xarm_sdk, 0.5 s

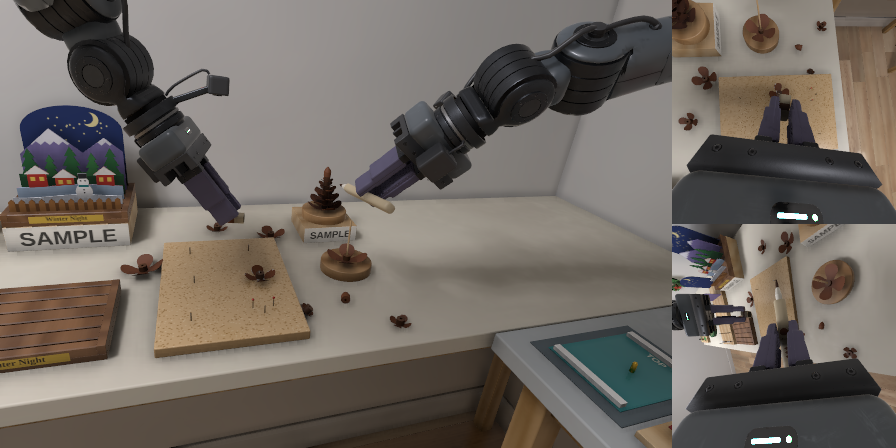R 347 -15 166, 40 56 -72, 0 -79 -62, 15. L 399 168 123, -14 -58 -80, -97 24 -1, 16. Base. Camera -144 221 354, 85 -33 -41, -32 -94 10
right.set_servo_cartesian([347.1, -14.9, 166.2, -139.5, -18.2, -15.3])
right.set_gripper_position(139)
left.set_servo_cartesian([398.7, 167.6, 123.2, -179.5, -36.9, -104.2])
left.set_gripper_position(142)
base.move(0.0, 0.0, 0.0)

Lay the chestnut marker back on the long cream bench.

right.set_servo_cartesian([333.5, -75.5, 177.3, -169.1, -37.9, 42.2])
right.set_gripper_position(1)
left.set_servo_cartesian([401.8, 60.8, 173.1, -179.5, -36.1, -117.4])
left.set_gripper_position(0)
base.move(0.0, -0.1, 0.0)
